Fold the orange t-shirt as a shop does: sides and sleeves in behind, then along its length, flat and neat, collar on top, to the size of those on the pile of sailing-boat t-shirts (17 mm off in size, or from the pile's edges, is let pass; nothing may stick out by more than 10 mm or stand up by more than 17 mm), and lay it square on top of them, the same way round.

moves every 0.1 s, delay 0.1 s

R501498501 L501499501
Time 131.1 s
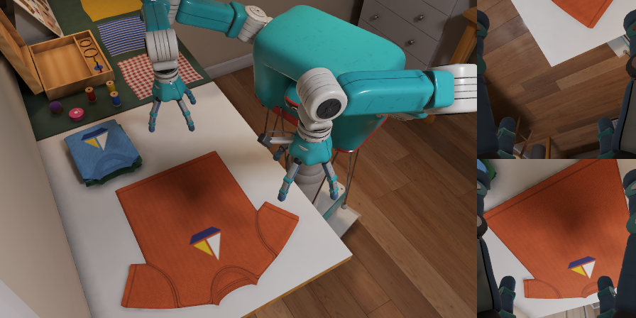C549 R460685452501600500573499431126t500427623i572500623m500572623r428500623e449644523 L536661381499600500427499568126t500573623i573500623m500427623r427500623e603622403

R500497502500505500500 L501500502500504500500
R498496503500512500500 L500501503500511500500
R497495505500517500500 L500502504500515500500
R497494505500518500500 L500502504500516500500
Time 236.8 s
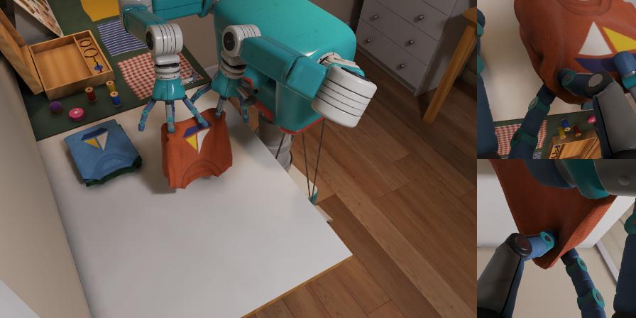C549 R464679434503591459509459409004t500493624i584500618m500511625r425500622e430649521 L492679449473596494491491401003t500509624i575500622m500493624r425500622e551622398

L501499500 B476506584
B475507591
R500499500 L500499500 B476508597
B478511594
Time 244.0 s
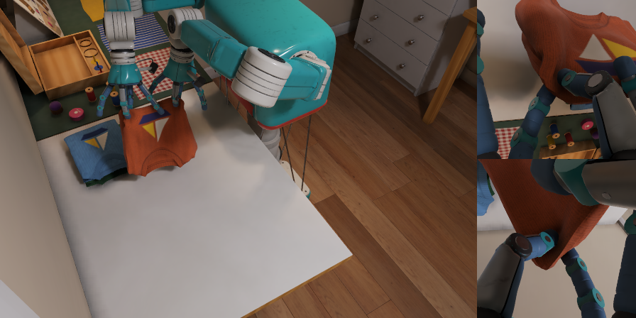C549 R432679447503587450499450413004t500494624i584500618m500511625r425500622e419653542 L461679459482597483489481402003t500509624i575500622m500493624r425500622e513619409

R490497492495497499500 L488497496495494496500
R489498493495497499500t500514492 L488498497494494496500
R489498493495497498500 L488498497494493496500
R490498494496497499500 L489497497495494497500
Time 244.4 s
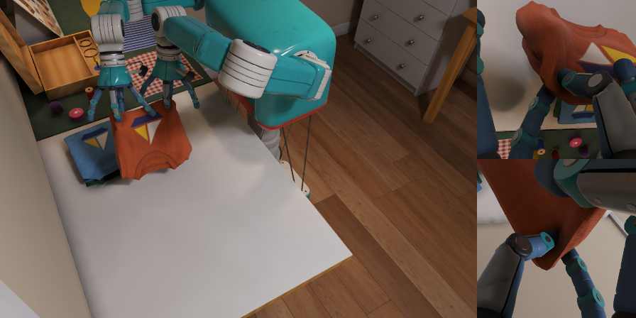C549 R427678443508583445502444417004t500494624i584500618m500511625r425500622e418655542 L455678457491596474498473404003t500509624i575500622m500493624r425500622e507618415

R495497496 L494497498497497498500
R500498499499499500500
R501498500 L501499501
hold
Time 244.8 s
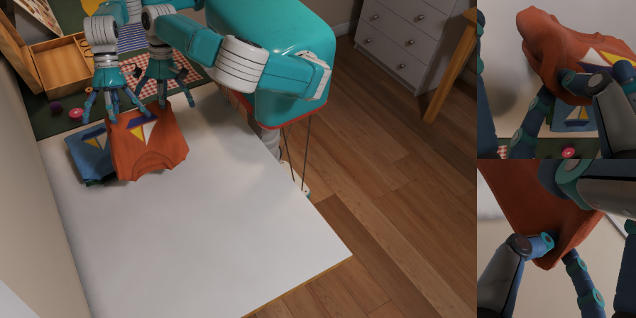C549 R425678441510581442504442419004t500494624i584500618m500511625r425500622e418657542 L453678456495595470501470405003t500509624i575500622m500493623r425500622e503618418

hold
hold
hold
hold
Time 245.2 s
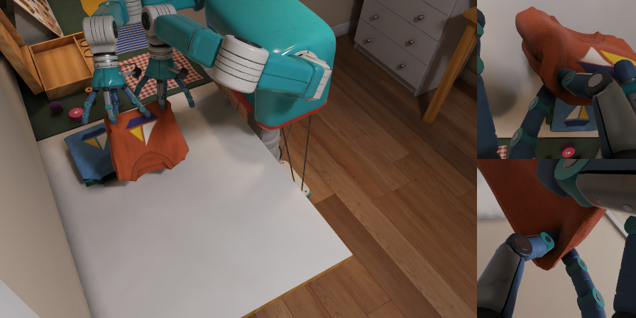C549 R424678441510581442503442419004t500494624i584500618m500511625r425500622e418657542 L452678456494595470501470405003t500509624i575500622m500493623r425500622e503618418

hold
hold
hold
L501498500500499500500
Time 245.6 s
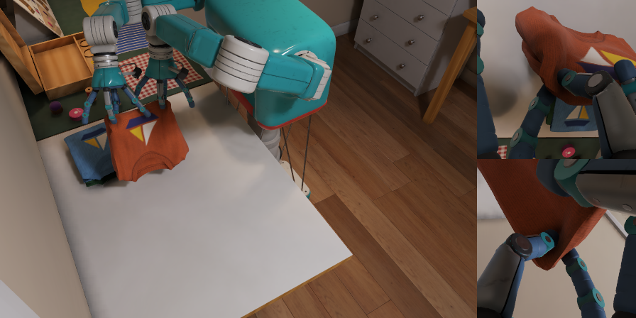C549 R424678441510581442503442419004t500494624i584500618m500511625r425500622e418657542 L452678456494595470501470405003t500509624i575500622m500493623r425500622e503618418

hold
hold
hold
hold
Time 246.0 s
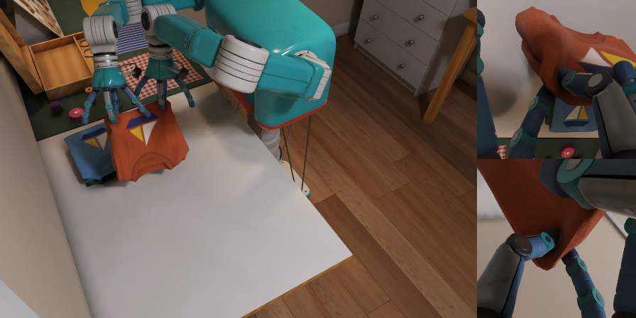C549 R424678441510581442503442419004t500494624i584500618m500511625r425500622e418657542 L452678456495595470501470405003t500509624i575500622m500493623r425500622e503618418

hold
hold
hold
L501499501 B497500505
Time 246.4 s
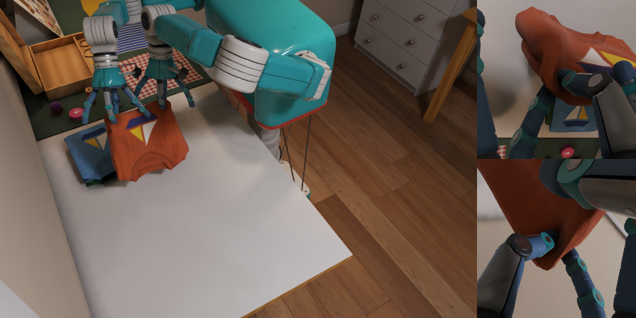C549 R424678441510581442503442419004t500494624i584500618m500511625r425500622e418657542 L452678456495595470501470405003t500509624i575500622m500493623r425500622e503618418

B488500516
B481500526
B482501521
B490502513
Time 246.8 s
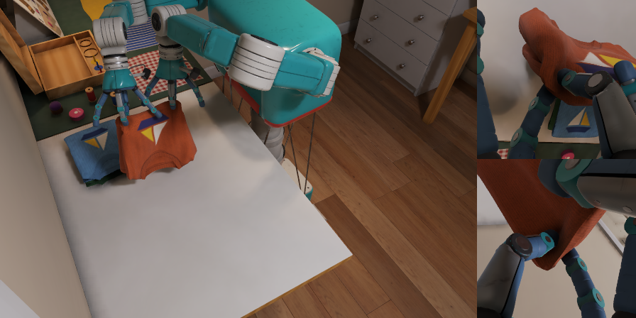C549 R434678440512581443507442419004t500494624i584500618m500511625r425500622e422657540 L461678456496595470506470405003t500509624i575500622m500493623r425500622e511618420

B496503515
B495503527
R503498500 L503498500 B492503541
B489504552
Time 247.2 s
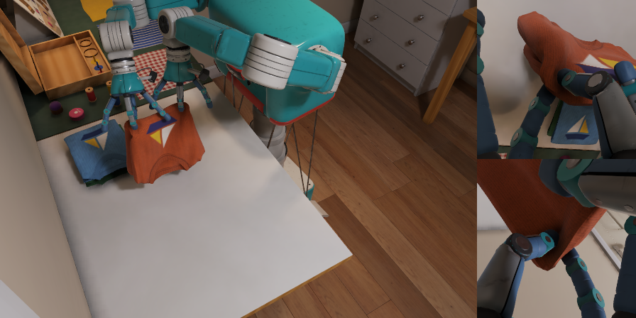C549 R440678436516581444512442419004t500494624i584500618m500511625r425500622e424657537 L466678453498595470511470405003t500509624i575500622m500493623r425500622e519618422

B488506563
R499500499 L499500499 B487507576
B486508584
R502498500 B485510584
